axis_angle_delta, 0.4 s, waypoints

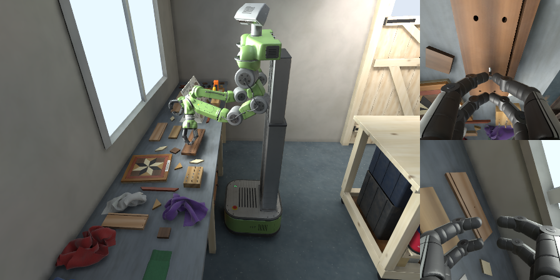R 623 -99 985, 83 15 -54, 56 -34 76, 20, tips 18 -18 130, 18 18 130, -18 18 131, -18 -18 131. L 434 199 898, 0 36 -93, -100 4 1, 4, tips 18 10 147, 18 -10 147, -18 -7 146, -18 5 146. Base. Camera 114 1541 1729, 12 -85 -51, -99 -11 -5

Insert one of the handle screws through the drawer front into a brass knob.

right position: 0.0 0.0 0.0; gripper: 2.1; thumb: 0.0 0.0 0.0; index: 0.0 0.0 0.0; middle: 0.0 0.0 0.0; ring: 0.0 0.0 -0.1
left position: 0.0 0.0 -1.1; gripper: 0.0; thumb: 0.0 -0.5 -0.2; index: 0.0 0.9 -0.3; middle: 0.0 0.5 -0.2; ring: 0.0 -0.6 -0.3
base: 0.0 0.0 0.0
